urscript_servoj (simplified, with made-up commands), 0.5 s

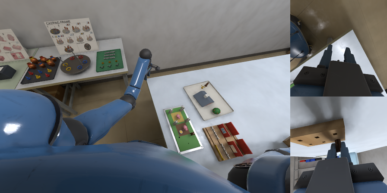R joints 68 51 35 16 -42 158, 404 -919 49, 43 -58 -70, 80 59 0, 15. L joints -8 39 80 0 -113 79, 653 130 112, 12 -2 -99, 94 -33 12, 36. Torso joints 550. Base. Camera 97 15 712, 51 12 -85, 23 -97 0
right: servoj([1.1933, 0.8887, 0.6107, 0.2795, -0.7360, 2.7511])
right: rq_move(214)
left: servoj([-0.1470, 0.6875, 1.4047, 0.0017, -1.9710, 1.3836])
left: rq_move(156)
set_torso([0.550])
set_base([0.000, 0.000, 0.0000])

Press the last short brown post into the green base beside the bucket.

right: servoj([1.1811, 0.8078, 0.8700, 0.2496, -0.9116, 2.7959])
right: rq_move(254)
